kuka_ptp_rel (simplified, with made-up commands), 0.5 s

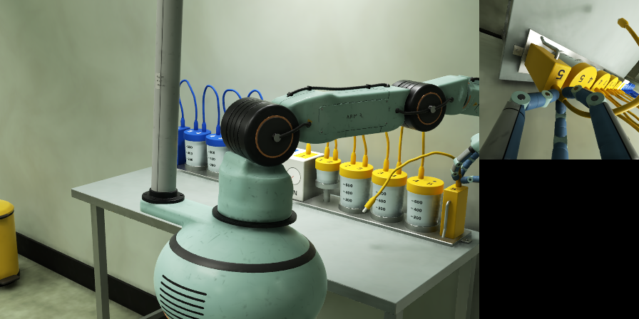R joints 22 77 20 33 94 -110, 652 -127 167, -3 56 -83, 8 82 56, 7, tips 0 -8 142, 11 8 146, -9 9 145. Torso joints 315. Base. Camera -970 -802 676, 72 64 -27, 67 -75 0

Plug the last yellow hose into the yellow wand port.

PTP_REL {A1 0.00, A2 -0.02, A3 0.05, A4 0.00, A5 -0.01, A6 -0.01}
GRIP(43.6)
